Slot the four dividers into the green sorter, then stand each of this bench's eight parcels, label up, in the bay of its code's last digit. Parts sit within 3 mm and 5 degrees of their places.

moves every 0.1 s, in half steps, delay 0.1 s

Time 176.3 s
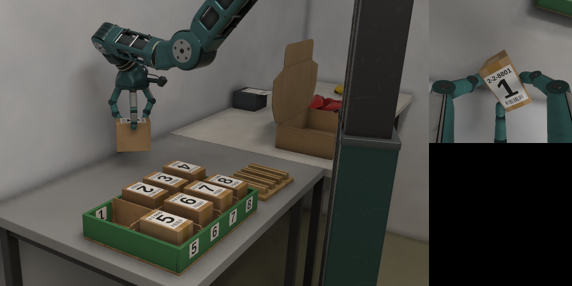C520 R446600579500600501428500431065t500461652i539522652m466519652e490545532

R502460414500442500500t500503499i491495498m504498499
R502472400498432499500t500503499
R503486391498422499500
R502494388500418500500
R505498390500418500500
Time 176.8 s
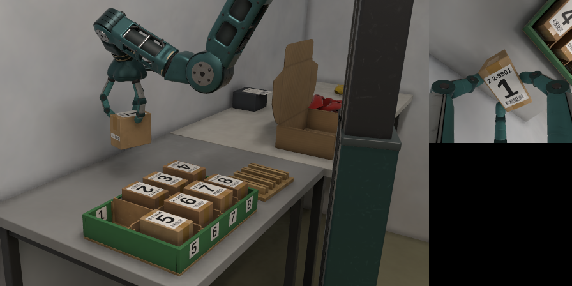C520 R446591556500600501476501403065t500461652i539522652m466519652e501555518

R505500390497416501500
R506500393497416501500
R507500391499418502500i490494498
R508500389500418500500
R509500388498418499500
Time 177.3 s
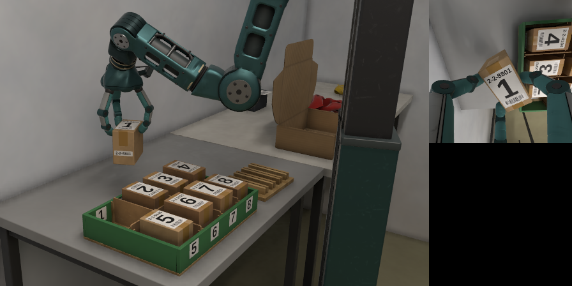C520 R448591527499600501549501413065t500461652i539522652m466519652e517560507

R511500382498418499500
R513500378497420501500
R515504375497424501500
R514510376497434501500
R511520389498448499500
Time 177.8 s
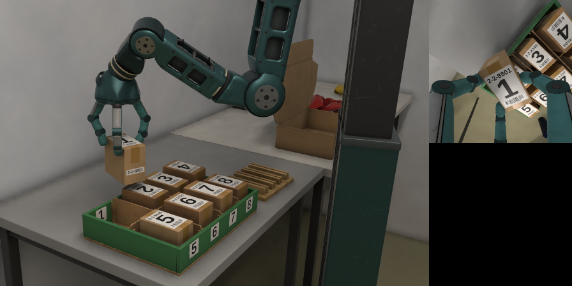C520 R452591496499600501595501468065t500461652i539522652m466519652e527562504

R510530409497464498500
R505532444497478498500
R503530473498490499500
R500518493
R500506500497500501500
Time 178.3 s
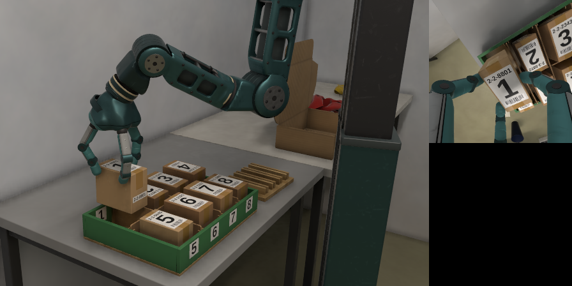C520 R454598476500600500600500499065t500461652i539522652m466519652e528562503

hold
hold
R498518499
R498538496
R499550497
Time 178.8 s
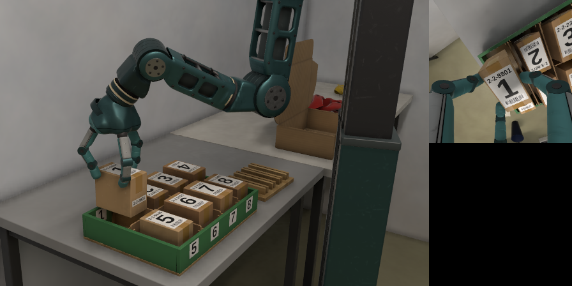C520 R454600476499600499600501499065t500461652i539522652m466519652e529562504

R498554499
R498552499
R500544500
R500530500
R500518500502500501500
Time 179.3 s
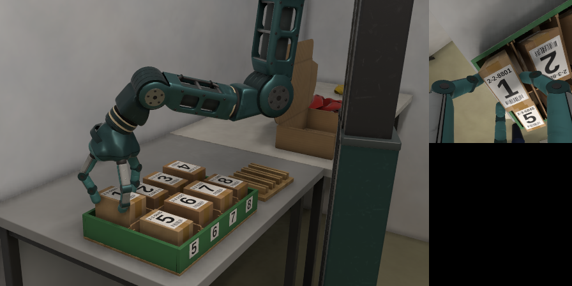C520 R454614475500600499600500499065t500461652i539522652m466519652e531562504

R500508500t500501500i493496499m501499500
Rt500495500i498499499m496502500
Rt500492501i502501500m493504501
Rt500492500i502501500m493504500
Rt500494500i502501500m494504500
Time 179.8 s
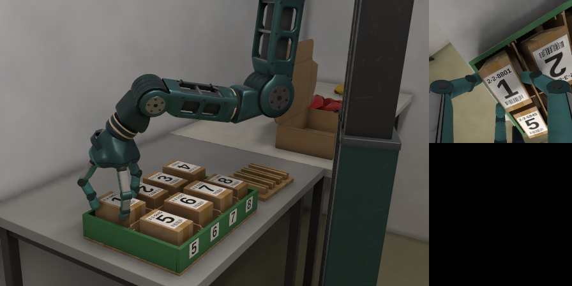C520 R454616475499600500600501499071t500457652i539523652m463521652e531562504

Rt500498500m497502500
Rm499500500
Rt500501500
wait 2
R502498501499500497500t500505500i496498500m504498500
R502498501499498497500
